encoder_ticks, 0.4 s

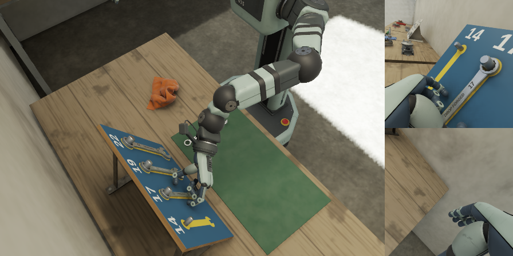R joints 155 42 57 108 71 -15 -27, 486 -222 230, 0 0 -100, 100 0 0, 81, tips 13 -10 103, 18 89 104, 3 90 105, -11 90 102. L joints 110 42 63 64 46 38 34, 732 440 142, 89 -4 -46, -3 -100 2, 33, tips 13 -8 95, 13 -70 96, 5 -37 62, -8 -33 55. Torso joints 634. Base. Camera 846 706 918, -28 -45 -85, -81 58 -4
3811,2522,2699,3279,2855,1874,1743,81,13,-10,103,18,89,104,3,90,105,-11,90,102,3297,2525,2769,2780,2571,2483,2436,33,13,-8,95,13,-70,96,5,-37,62,-8,-33,55,634,0,0,2048

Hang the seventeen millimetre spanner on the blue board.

3812,2524,2699,3280,2856,1874,1742,81,13,-10,103,18,89,104,3,90,105,-11,90,102,3325,2553,2798,2916,2702,2537,2528,25,14,-14,92,13,-65,91,5,-37,62,-8,-33,54,634,0,0,2048
